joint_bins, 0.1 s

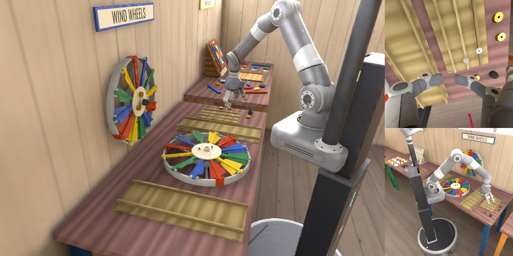R joints 21 37 4 98 -18 52 53, 601 -173 912, 0 -1 -100, 15 -99 0, 22, tips 0 -24 158, 30 124 157, 0 21 160, -30 122 159. Torso joints 769. Base. Camera -291 1059 1520, 63 -63 -46, -70 -71 2

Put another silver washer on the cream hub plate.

131 137 127 120 129 127 124 36 128 128 128 128 128 128 128 128 128 128 128 128 128 128 128 128
